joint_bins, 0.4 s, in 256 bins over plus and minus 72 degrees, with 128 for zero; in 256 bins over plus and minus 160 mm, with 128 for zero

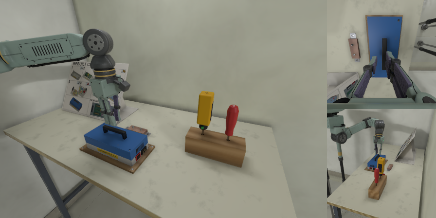R joints -71 103 74 124 70 96 34, 597 39 932, 0 0 -100, -100 0 0, 22. Torso joints 619. Base. Camera 274 -333 1182, 80 42 -43, 46 -89 -3

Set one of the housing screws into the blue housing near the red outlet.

142 125 139 109 138 125 138 47 128 128 128 128
